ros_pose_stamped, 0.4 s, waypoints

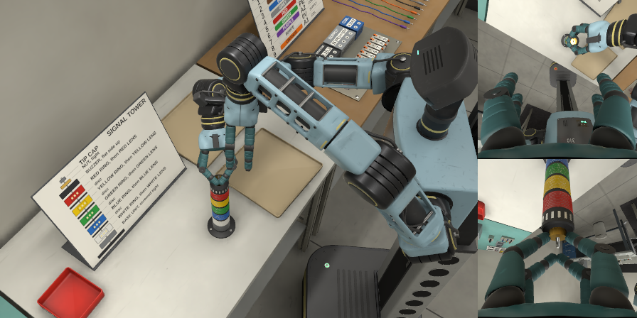R 530 41 266, -14 65 -75, -98 -21 0, 20, tips 18 -17 131, 19 19 131, -19 5 128, -19 -8 128. L 469 100 515, 0 0 -100, 0 -100 0, 112, tips 19 66 131, 19 -66 131, -19 -66 131, -19 66 131. Base. Camera 420 740 1331, 5 -58 -81, -100 -9 0
right_pose: {position: {x: 0.5305, y: 0.0414, z: 0.2660}, orientation: {x: -0.728, y: 0.587, z: 0.277, w: 0.222}}
right_gripper: {position: 0.0198}
right_thumb: {thumb_x: 0.0181, thumb_y: -0.0172, thumb_z: 0.1313}
right_index: {index_x: 0.0186, index_y: 0.0188, index_z: 0.1308}
right_middle: {middle_x: -0.0186, middle_y: 0.0051, middle_z: 0.1281}
right_ring: {ring_x: -0.0186, ring_y: -0.0077, ring_z: 0.1283}
left_pose: {position: {x: 0.4687, y: 0.0998, z: 0.5154}, orientation: {x: 1.000, y: 0.000, z: -0.001, w: 0.001}}
left_gripper: {position: 0.1117}
left_thumb: {thumb_x: 0.0186, thumb_y: 0.0661, thumb_z: 0.1310}
left_index: {index_x: 0.0186, index_y: -0.0661, index_z: 0.1310}
left_middle: {middle_x: -0.0186, middle_y: -0.0661, middle_z: 0.1310}
left_ring: {ring_x: -0.0186, ring_y: 0.0661, ring_z: 0.1310}
base: {forward: 0.0000, left: 0.0000, turn_left: 0.000}

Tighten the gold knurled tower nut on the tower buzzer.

right_pose: {position: {x: 0.5348, y: 0.0411, z: 0.2654}, orientation: {x: -0.551, y: 0.754, z: 0.213, w: 0.289}}
right_gripper: {position: 0.0033}
right_thumb: {thumb_x: 0.0186, thumb_y: -0.0021, thumb_z: 0.1257}
right_index: {index_x: 0.0186, index_y: -0.0012, index_z: 0.1232}
right_middle: {middle_x: -0.0186, middle_y: -0.0048, middle_z: 0.1232}
right_ring: {ring_x: -0.0186, ring_y: 0.0015, ring_z: 0.1241}
left_pose: {position: {x: 0.4687, y: 0.0999, z: 0.5155}, orientation: {x: 1.000, y: 0.000, z: -0.001, w: 0.001}}
